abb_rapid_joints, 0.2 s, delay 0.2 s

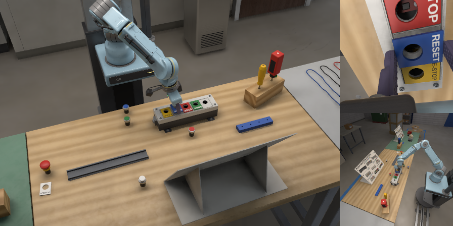R joints 21 44 47 99 -44 57 -69, 579 120 90, 0 17 -99, 100 0 0, 53. Torso joints 508. Base. Camera 1671 -256 1170, -67 22 -70, 33 95 -2
MoveAbsJ [20.9,44.3,47.1,98.5,-44.2,57.0,-69.5], vmax, fine, tool0;
g_MoveTo 52.7;
Set_torso [507.5];
Set_base [0.0,0.0,0.0];

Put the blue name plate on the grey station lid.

MoveAbsJ [20.2,45.1,46.2,99.0,-45.0,55.1,-68.5], vmax, fine, tool0;
g_MoveTo 42.9;
Set_base [0.0,0.2,0.0];
